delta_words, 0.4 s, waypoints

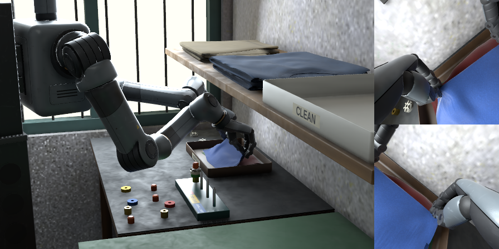R 178 574 1800, 17 98 5, 94 -18 29, 0, tips 17 50 119, 24 54 125, 6 53 124, -13 48 121. L 137 572 1966, 9 100 1, -98 9 -18, 0, tips 14 -41 123, 24 -49 125, 6 -47 124, -13 -48 121. Base. Camera 633, 0 26 97, 100 1 0

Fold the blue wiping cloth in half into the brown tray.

R right 8 down 1 away 2 tipnear 1 tipleft 3t506530479i498472485m500486493r500500500 L right 7 down 2 away 2 tipleft 2t512456470i498530483m500512493r500499500 B500500500
